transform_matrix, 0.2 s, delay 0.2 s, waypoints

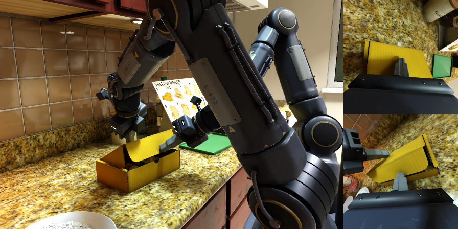R 438 11 99, 80 22 -56, -11 -86 -50, 0. L 539 49 116, 37 -43 -82, -11 -90 43, 0. Base. Camera 5 635 341, 54 -82 -19, -84 -54 -2
right matrix: 0.592 -0.108 0.799 0.438 -0.458 -0.860 0.224 0.011 0.663 -0.498 -0.558 0.099; gripper: 0.000
left matrix: 0.921 -0.109 0.373 0.539 0.070 -0.898 -0.434 0.049 0.382 0.426 -0.820 0.116; gripper: 0.000
base: 0.000 0.000 0.000

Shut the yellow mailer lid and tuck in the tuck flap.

right matrix: 0.590 -0.108 0.800 0.449 -0.458 -0.861 0.222 0.009 0.664 -0.498 -0.557 0.095
left matrix: 0.922 -0.108 0.371 0.537 0.068 -0.899 -0.432 0.049 0.381 0.424 -0.822 0.110
